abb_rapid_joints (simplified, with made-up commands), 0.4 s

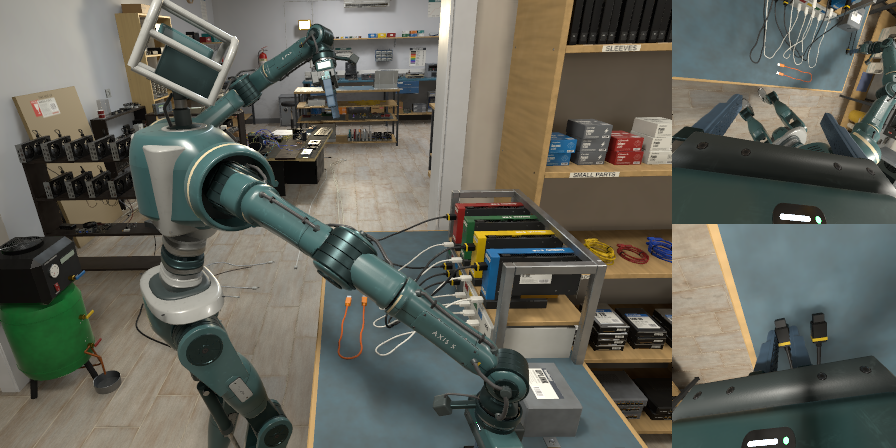R joints 55 79 -106 34 130 -63 154, 230 -748 834, -7 4 -100, 49 87 0, 17. L joints 115 19 -75 70 -55 99 -153, 453 10 1330, -9 -43 -90, -59 -71 40, 110. Torso joints 460. Base. Camera -246 -1049 1514, 51 77 -39, 83 -56 -3
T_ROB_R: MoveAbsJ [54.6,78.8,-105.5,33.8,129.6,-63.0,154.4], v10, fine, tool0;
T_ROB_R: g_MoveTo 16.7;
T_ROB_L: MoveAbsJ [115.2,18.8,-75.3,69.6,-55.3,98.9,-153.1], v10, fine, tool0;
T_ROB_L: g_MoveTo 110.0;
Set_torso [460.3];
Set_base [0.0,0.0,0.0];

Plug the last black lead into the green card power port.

T_ROB_R: MoveAbsJ [61.4,85.4,-104.0,43.1,120.1,-65.0,157.2], v100, fine, tool0;
T_ROB_R: g_MoveTo 0.0;
T_ROB_L: MoveAbsJ [115.2,18.9,-75.3,69.7,-55.3,98.8,-153.1], v10, fine, tool0;
Set_base [0.1,0.1,0.0];
